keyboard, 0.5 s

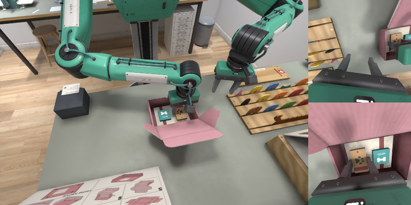R 103 535 350, -2 100 -1, -98 -2 -20, 44. L 266 442 385, 0 100 -1, -99 0 16, 57. Base. Camera 579, -1 80 59, 100 2 0

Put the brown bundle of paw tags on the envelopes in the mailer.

R> f6 w1 z15
